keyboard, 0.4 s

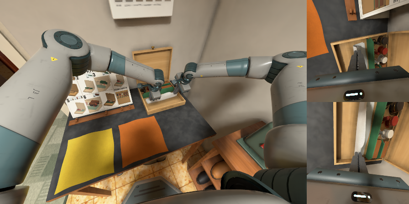R 169 519 604, -13 91 38, -31 -41 86, 2. L -17 520 538, -13 91 38, -31 -40 86, 3. Head -11 46. Camera 594, 0 72 69, 100 0 0

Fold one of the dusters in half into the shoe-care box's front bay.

R> d8 f24 s23 i6 j2 x2 L> d8 f23 s23 i6 j2 z3
